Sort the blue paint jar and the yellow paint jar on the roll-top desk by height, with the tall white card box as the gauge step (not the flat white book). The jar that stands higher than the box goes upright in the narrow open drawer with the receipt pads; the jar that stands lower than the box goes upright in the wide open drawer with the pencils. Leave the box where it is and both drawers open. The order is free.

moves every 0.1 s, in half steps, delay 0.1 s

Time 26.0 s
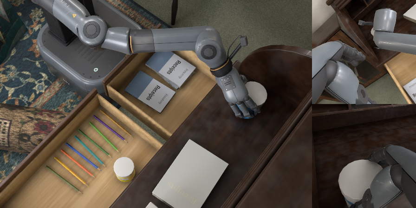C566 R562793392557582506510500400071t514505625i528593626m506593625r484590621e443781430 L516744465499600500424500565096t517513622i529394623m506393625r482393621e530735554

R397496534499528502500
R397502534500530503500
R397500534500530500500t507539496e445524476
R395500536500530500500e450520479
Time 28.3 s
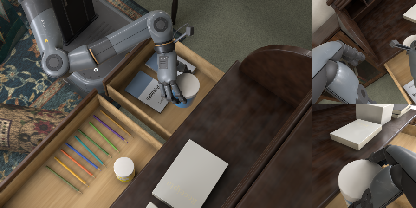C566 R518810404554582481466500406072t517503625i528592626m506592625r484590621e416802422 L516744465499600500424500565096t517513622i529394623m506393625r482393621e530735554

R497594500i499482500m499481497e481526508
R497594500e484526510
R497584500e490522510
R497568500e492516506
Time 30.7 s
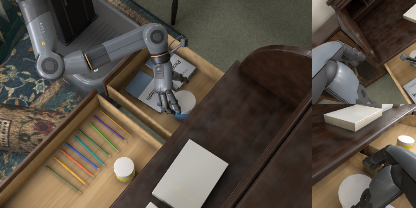C566 R514819406555582482469500405096t517487622i529603625m506606625r482607621e409806422 L516744465500600500424500565096t517513622i529394623m506393625r482393621e530735554

R483416517500484500500e490466481
R483426517502484501500e490466481
R489446514502486501500
R492464509500490500500
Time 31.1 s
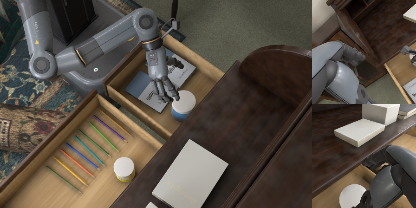C566 R510803410556582489481500402096t517487622i529602625m506607625r482607621e407800419 L516744465500600500424500565096t517513622i529394623m506393625r482393621e530735554

R496482505
hold
hold
hold
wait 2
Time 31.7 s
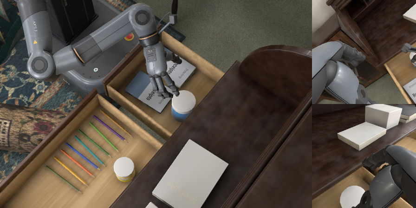C566 R510801410556582490483500402096t517487622i529602625m506607625r482607621e407800419 L516744465500600500424500565096t517513622i529394623m506393625r482393621e530735554

R500504500
hold
hold
hold
hold
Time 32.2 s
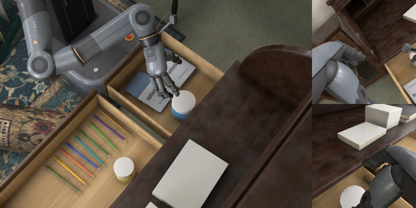C566 R510801410556582490483500402096t517487622i529602625m506607625r482607621e407800419 L516744465500600500424500565096t517513622i529394623m506393625r482393621e530735554

hold
hold
hold
hold
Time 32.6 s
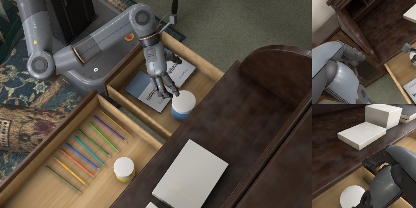C566 R510801410556582490482500402096t517487622i529602625m506607625r482607621e407800419 L516744465500600500424500565096t517513622i529394623m506393625r482393621e530735554

hold
hold
hold
hold
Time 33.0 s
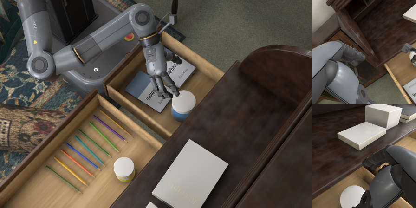C566 R510801410556582490482500402096t517487622i529602625m506607625r482607621e407800419 L516744465500600500424500565096t517513622i529394623m506393625r482393621e530735554

done
